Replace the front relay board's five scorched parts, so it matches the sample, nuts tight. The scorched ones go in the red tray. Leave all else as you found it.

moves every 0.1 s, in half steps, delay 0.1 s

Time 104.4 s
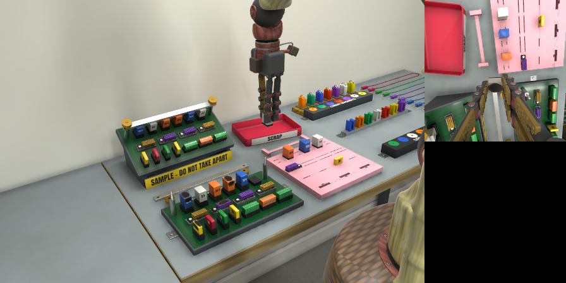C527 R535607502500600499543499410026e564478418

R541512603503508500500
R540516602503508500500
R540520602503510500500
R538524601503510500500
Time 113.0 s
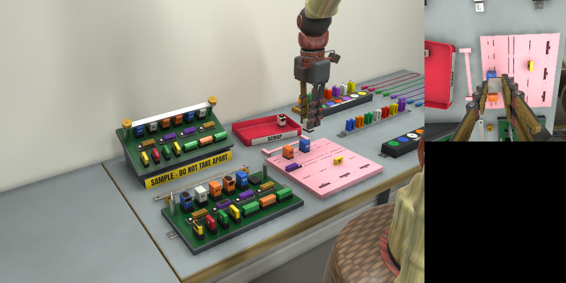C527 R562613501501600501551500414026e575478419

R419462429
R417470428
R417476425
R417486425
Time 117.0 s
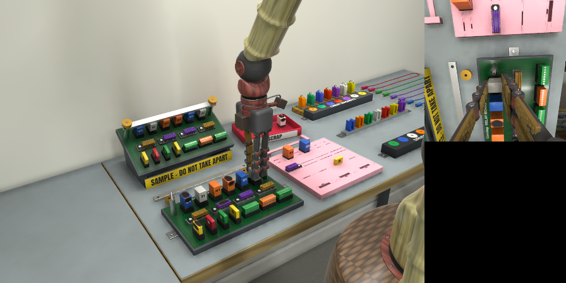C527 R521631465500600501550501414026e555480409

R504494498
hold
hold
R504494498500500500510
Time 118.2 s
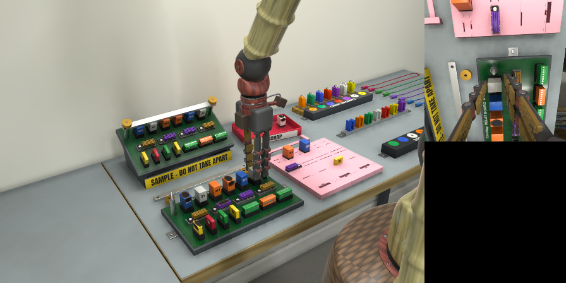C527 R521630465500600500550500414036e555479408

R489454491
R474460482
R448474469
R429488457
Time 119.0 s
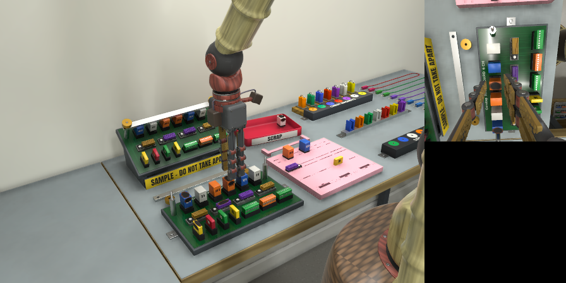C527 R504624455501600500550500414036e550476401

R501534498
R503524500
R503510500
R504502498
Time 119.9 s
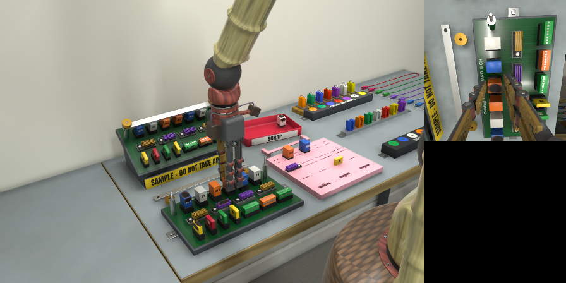C527 R504631454500600500550500414036e547480404

hold
hold
hold
hold
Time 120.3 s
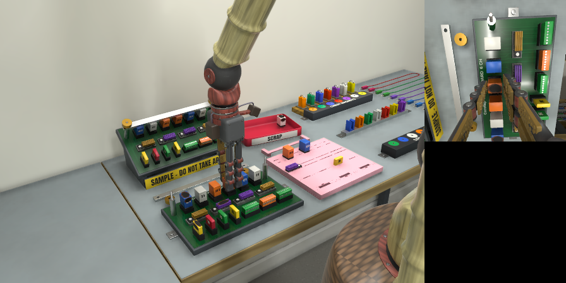C527 R504631454500600500550500414033e547480404

hold
hold
hold
hold
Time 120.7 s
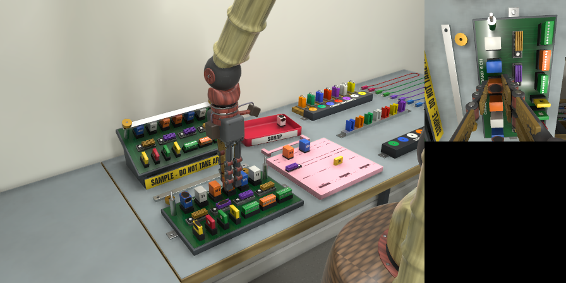C527 R503631454500600500550500414026e547480404

R503492500
R503482500
R503466500
R503448500
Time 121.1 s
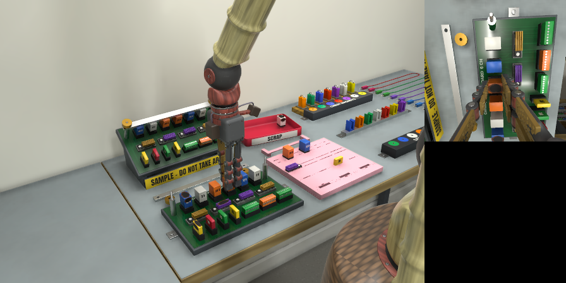C527 R503631454500600500550500414026e547480404

R506430505
R512432514
R519448540
R529458573498502499500
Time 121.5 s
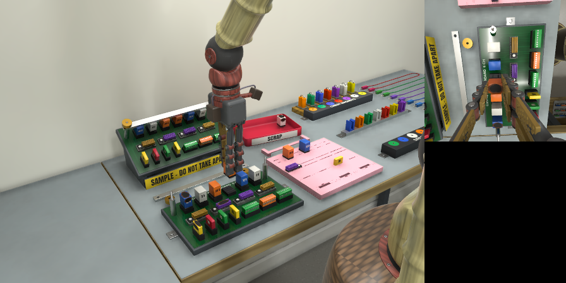C527 R505619456500600501550501414026e551475400

R542470596500504500500
R548478604500506500500
R551484603502508501500
R550486605503508500500
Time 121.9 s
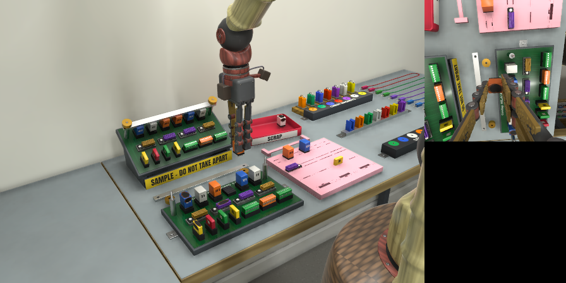C527 R512614475500600499548499412026e555476406

R551492603503508500500
R550496605501508498500
R550498605501508498500
R550500608503508500500
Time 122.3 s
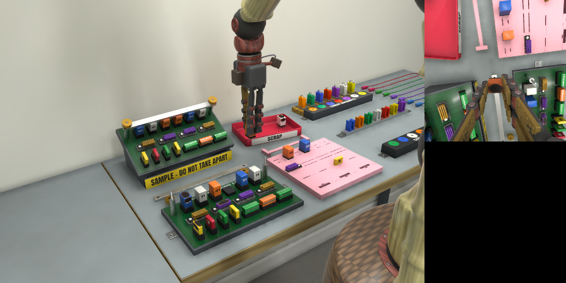C527 R521613494500600499543499410026e557481418

R549502607503506500500
R550504605503508500500
R548504604503508500500
R548508604503508500500
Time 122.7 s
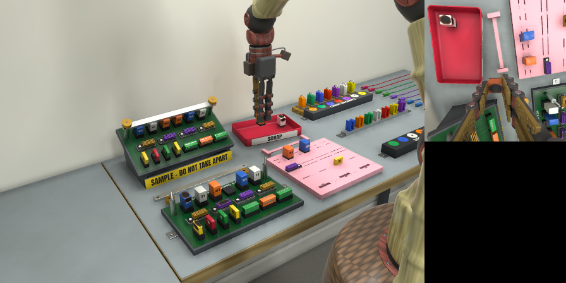C527 R532614518500600499538499407026e560489431

R547510602503506500500
R548514604503506500500
R545516598503506500500
R540522589
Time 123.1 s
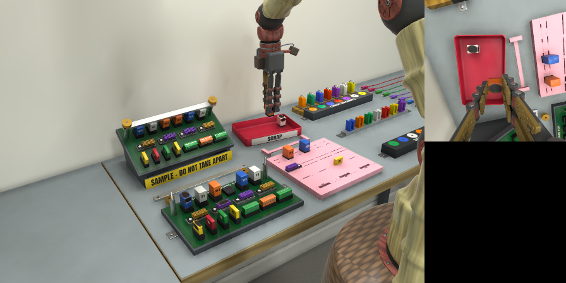C527 R542617540500600499534499406026e564501445

R530524569503502500500
R520524543
R508516519503502500500
R502504504
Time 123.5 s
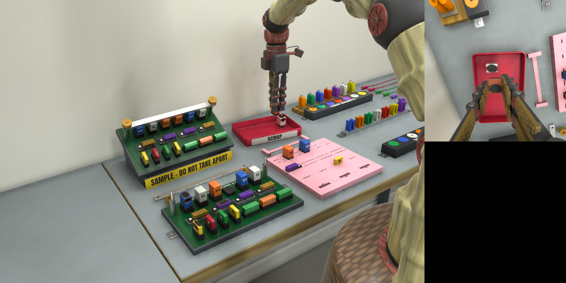C527 R547622552500600499532499405026e566514455

hold
hold
hold
R498498496
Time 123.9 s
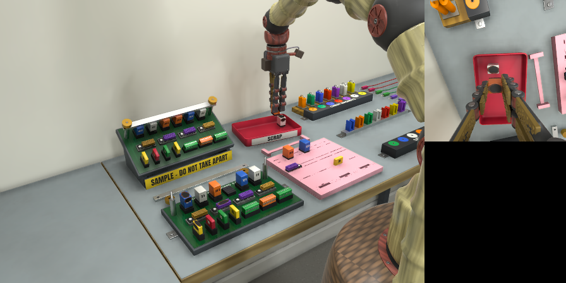C527 R548623553500600500532500405026e567515456

R496498495
hold
hold
hold
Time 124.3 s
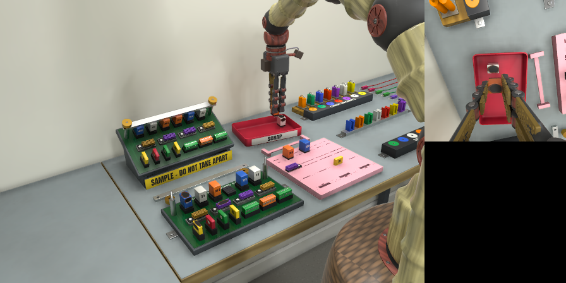C527 R547623553500600500532500405026e566515456

hold
R498516496
R497536498
R498552496
R498546499
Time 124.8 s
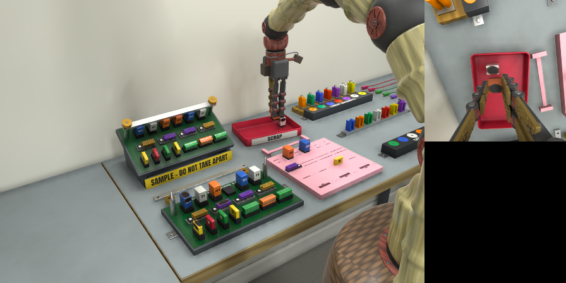C527 R547628553500600500532500405026e566518457

R500532497
R500516497
R500502497
hold
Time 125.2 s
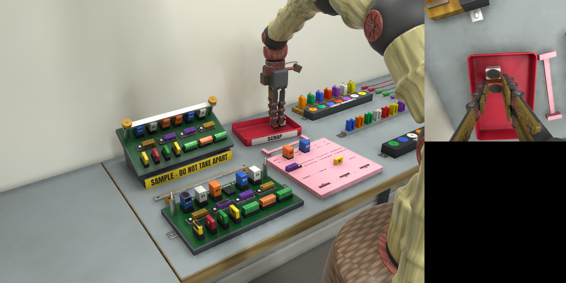C527 R547635553500600500532500405026e566521458

hold
R501498496500500500510
hold
hold
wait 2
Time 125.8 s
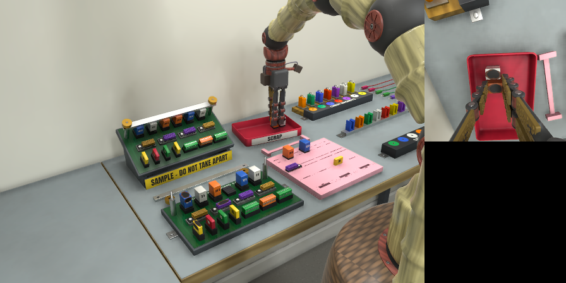C527 R547635553500600500532500405027e566522458

hold
R500484497
R500464497
R499444489500498500500
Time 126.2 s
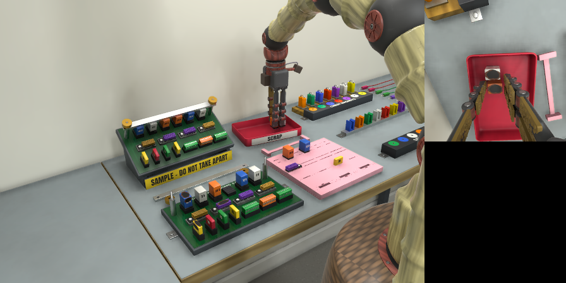C527 R547635553500600500532500405036e566521458

R500434474
R499440449500496500500
R502448423500492500500
R502462400498488499500
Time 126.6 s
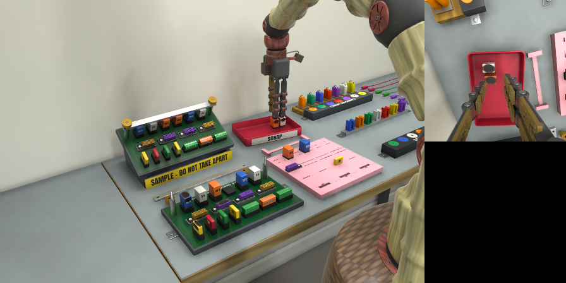C527 R547624549500600501533501406036e566511453

R504472391497488500500
R503484388497488500500
R503492388497488500500
R502500387498486499500
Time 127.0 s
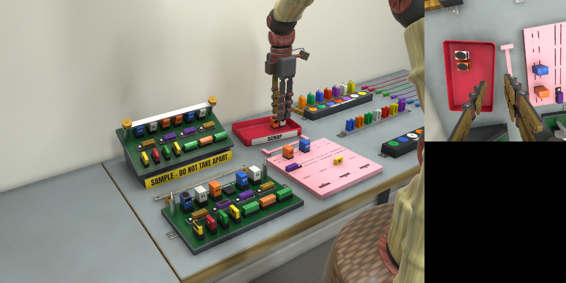C527 R548619531500600500539501408036e568495439

R502506387498486499500
R502512393498488499500
R503518406497492500500
R503524428499494502500
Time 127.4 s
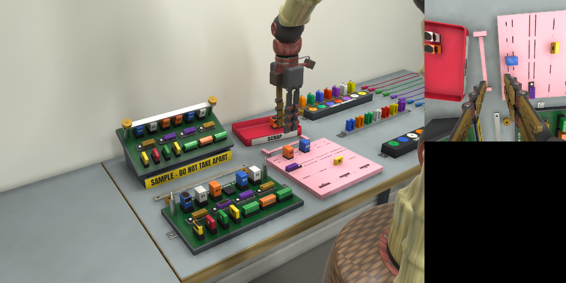C527 R548620506500600501549500413036e568485426

R502526456
R500520477
hold
hold
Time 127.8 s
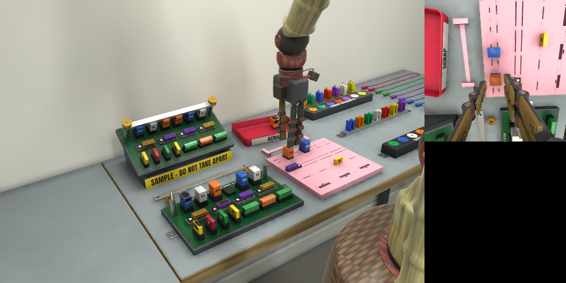C527 R549625496500600500551501414036e568483423

hold
hold
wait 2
R503496500
hold
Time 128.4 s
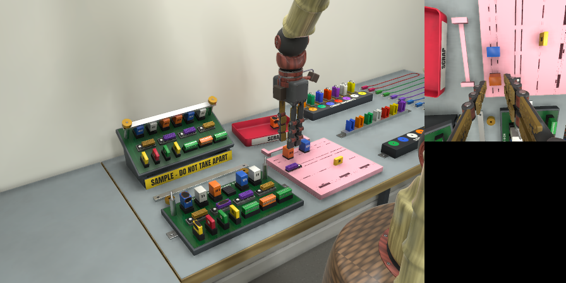C527 R548625496500600500551500414036e568483423

hold
hold
R501506498
R501518498
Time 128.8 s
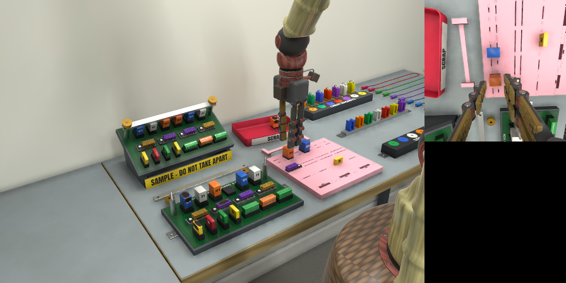C527 R549625496500600500551500414036e568483423

R502528497
R501530498
R502524497
R501516498
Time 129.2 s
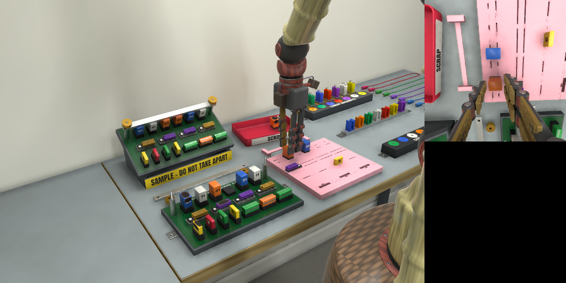C527 R549631496500600500551500414036e568486425

hold
R500500497
hold
hold
R500496497500500500480
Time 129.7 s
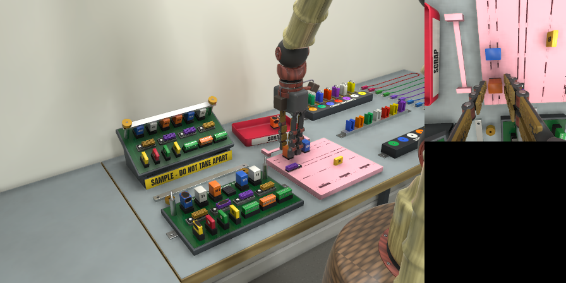C527 R549633496500600500551500414036e568487427

hold
hold
R501498498
hold
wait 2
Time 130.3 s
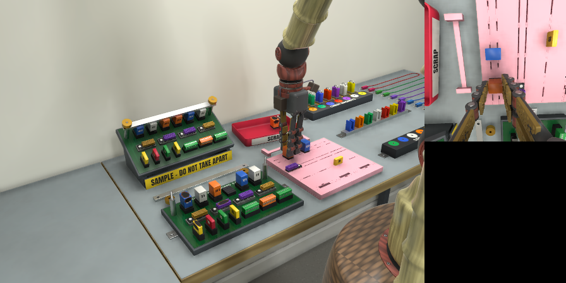C527 R549633496500600500551500414027e568487427

hold
hold
hold
R500492497
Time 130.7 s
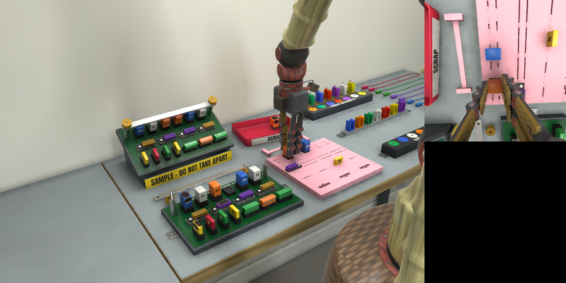C527 R549633496500600500551500414026e568487427

R500488497
R501482498
R501480498
R501478498
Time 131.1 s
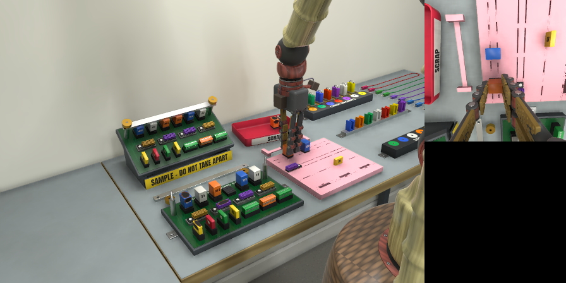C527 R549631496500600500551500414026e568486426

R500480497
R500484497
hold
hold
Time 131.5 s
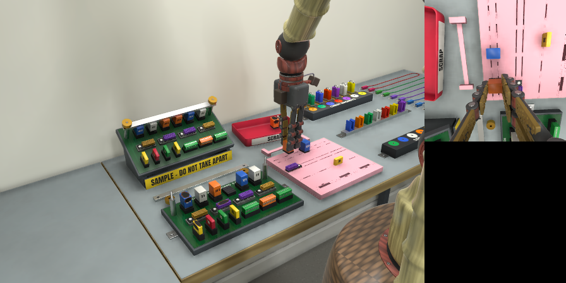C527 R549628496500600500551500414026e568485424

hold
hold
R501482498
R498464496
R487446487
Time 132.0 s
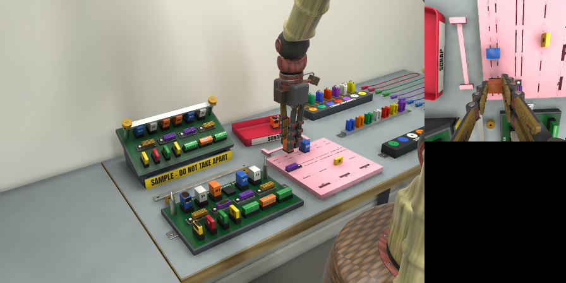C527 R549627497500600500551500414026e568484424

R472440471
R450440451
R430448433498500499500
R417462425
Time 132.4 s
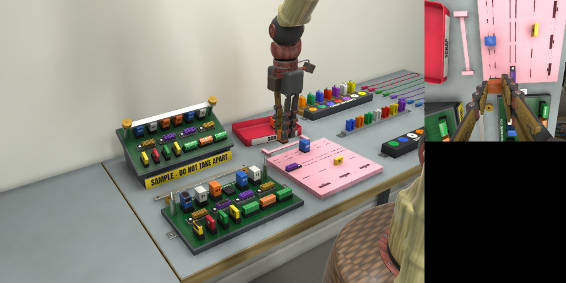C527 R542616490500600500551501414026e568478416

R415472421
R415484421
R415490421
R416500419
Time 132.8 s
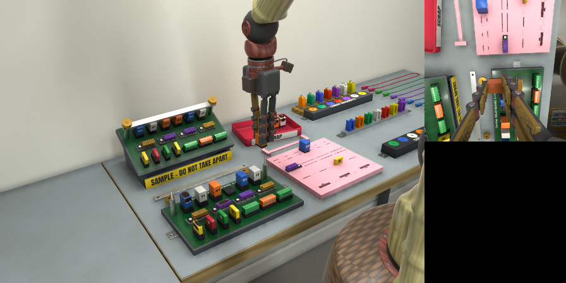C527 R525611474501600500551500414026e562473405

R416508419
R422526424
R431540436
R453558456499500502500
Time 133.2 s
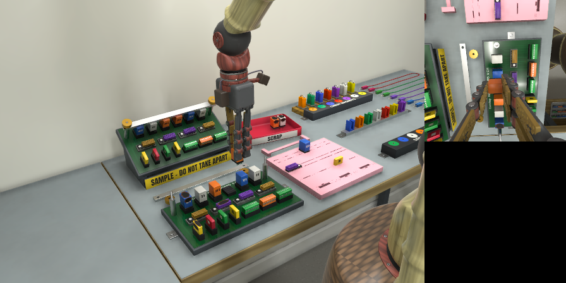C527 R508614459501600500551500414026e556473399

R476564476
R493556489
R501538498
R503518500
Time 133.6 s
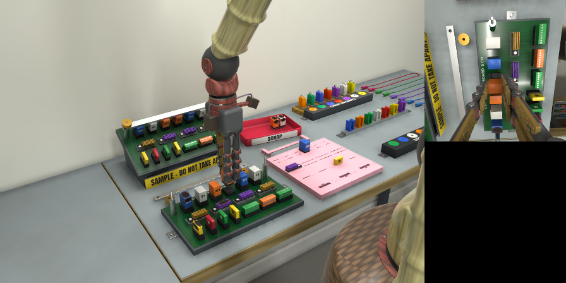C527 R503625454501600499551499414026e548478402

hold
hold
hold
hold
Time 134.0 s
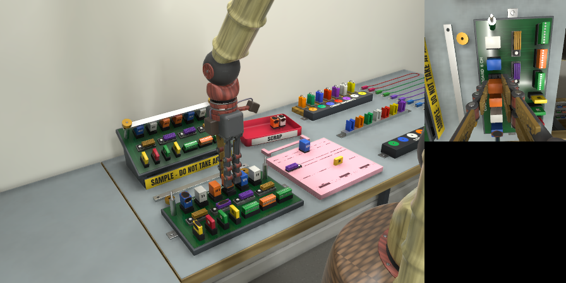C527 R503628454500600500551500414026e548479403

hold
hold
R504496501
hold
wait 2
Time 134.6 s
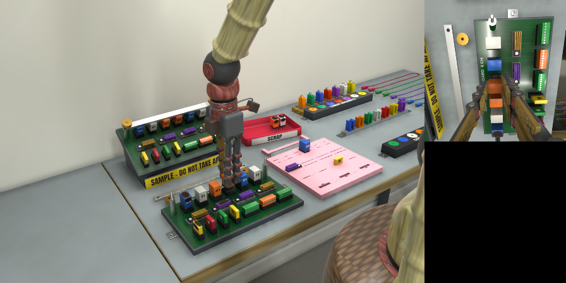C527 R503628454500600499551499414026e548479403

R506498499
R507498501
R507500501
R504500501
R503506500
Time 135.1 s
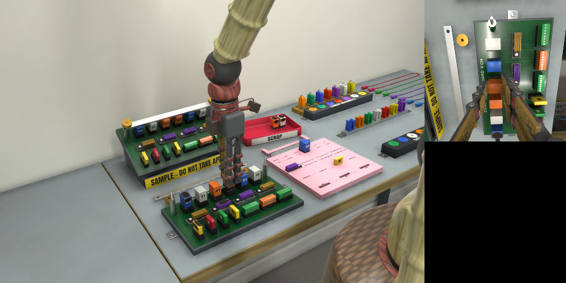C527 R504628454500600500551499414026e548479403

R503512500
R505516496
R506520495
R508526493
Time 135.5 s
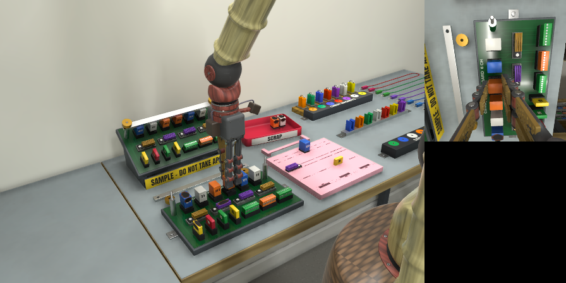C527 R504629455500600500551500414026e547480404

R508532493
R509540492
R510546490
hold
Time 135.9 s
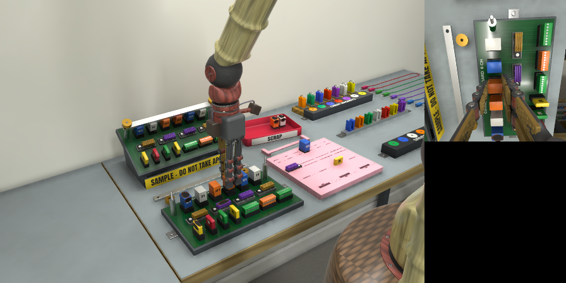C527 R504630455499600500551501414026e547480404

R510534490
hold
hold
R508520493
R506508495
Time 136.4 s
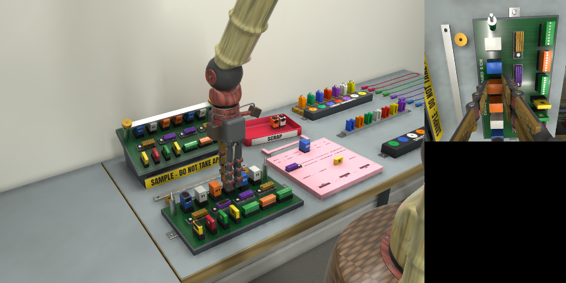C527 R504631455499600500551501414026e546481405

R505500496
R504494498
hold
hold
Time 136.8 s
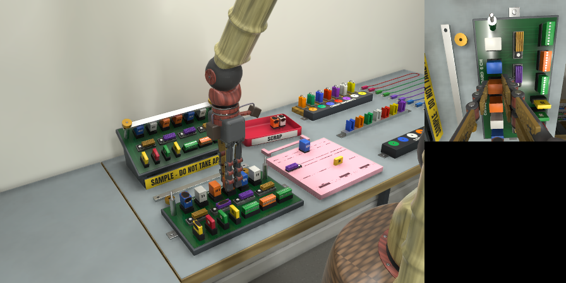C527 R504631455500600500551500414026e547480404

hold
hold
R504494498500500500510
hold
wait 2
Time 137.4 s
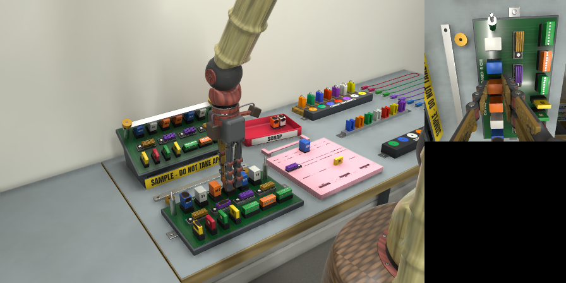C527 R504631455499600500551500414026e547480404

hold
hold
R502488501
R503468500
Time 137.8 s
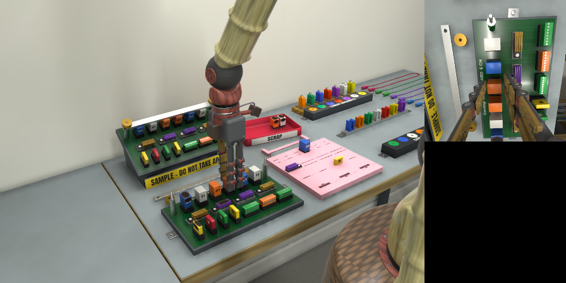C527 R504631454500600500551500414036e547480404

R496452495
R485448486
R461458475
R435472462
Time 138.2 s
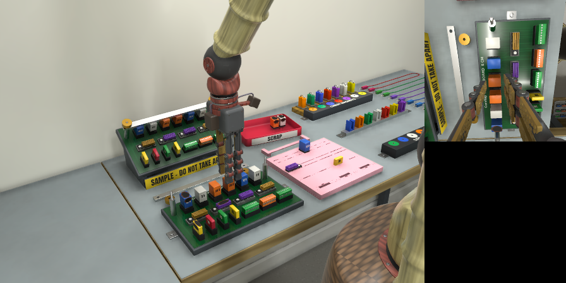C527 R503625454500600500551500414036e549477400

R418486452
R414498448
R421510451500500500500
R435518460
